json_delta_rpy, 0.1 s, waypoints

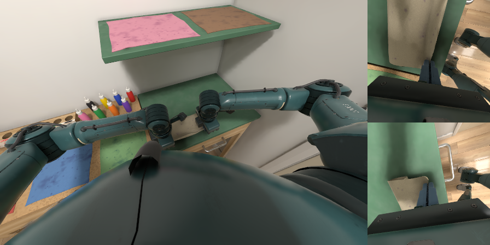R 383 -187 832, 16 -15 -98, -98 -18 -13, 2. L 350 1 832, 12 -3 -99, -98 -17 -12, 2. Base. Head -13 54. Camera 100 -16 1308, 57 -13 -81, -22 -97 0

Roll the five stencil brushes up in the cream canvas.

{"right": {"position": {"x": -0.8, "y": 0.2, "z": -7.0}, "rotation": {"roll": 0.1, "pitch": 0.6, "yaw": 0.1}, "grip": 0.03}, "left": {"position": {"x": -1.0, "y": 0.2, "z": -7.0}, "rotation": {"roll": -0.1, "pitch": 0.0, "yaw": 0.0}, "grip": 0.03}}
